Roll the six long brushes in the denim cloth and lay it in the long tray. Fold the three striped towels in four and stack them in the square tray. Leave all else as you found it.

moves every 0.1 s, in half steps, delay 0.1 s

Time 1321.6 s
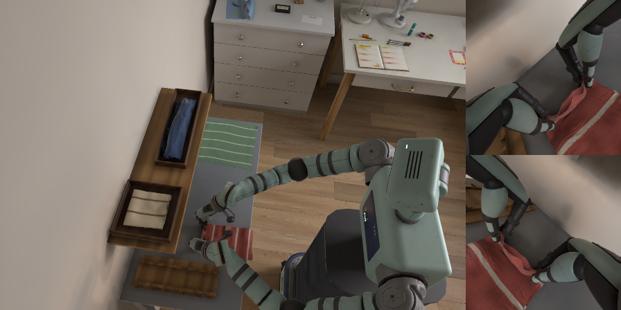C556 R483819382497598479400496497000t513533606i518544606m501541607e575781425 L480819361503598521595503469000t511469606i515457606m502460606e556777294

R502474501501500510500 L502470501503500511500
R502458501500500516500 L503458499504500514500e498498478
R502450501498498520500 L504450497505500516500
R504448500498498520500e507500520 L505448498507500520500
R507448499500500521500e510502519 L506448497507500520500
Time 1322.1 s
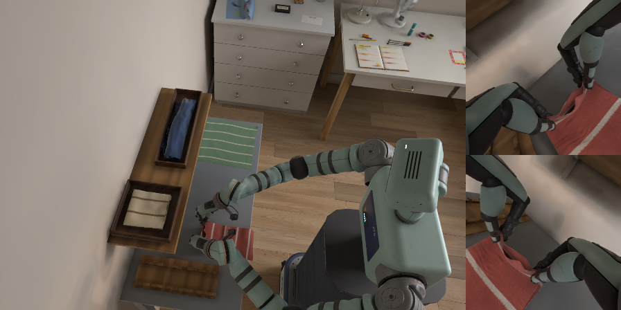C556 R483810383485597479401484496000t513533606i518544606m501540607e577782428 L480810361492597524594516469000t511469605i515457606m502460606e556777290

R510448499499500522500 L510448499507500520500
R513448498499500522500 L513450498507500520500
R513450498499500522500 L513450498506500522500
R513450498499500522500 L513450498506500522500
R514450499497500521500 L513448498507500520500
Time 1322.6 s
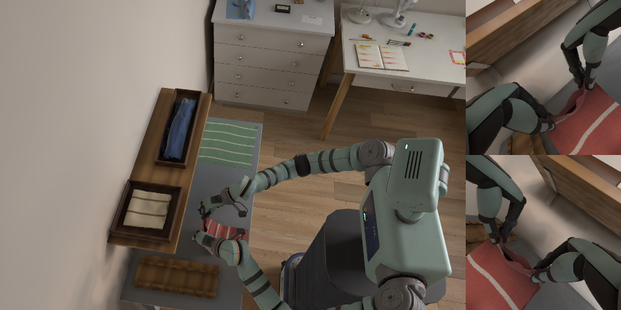C556 R484797382465591478407464496000t513533606i518544606m502540607e581785433 L482797361473591530589536471000t511469605i515457606m502460606e559780284

R513448498497500521500 L513450498507500520500
R510450499500500521500 L510450499506500522500
R509450500501500523500 L508450498506500522500
R507450499500500525500 L507450499508500523500
R505450498498500524500 L504450500508500523500
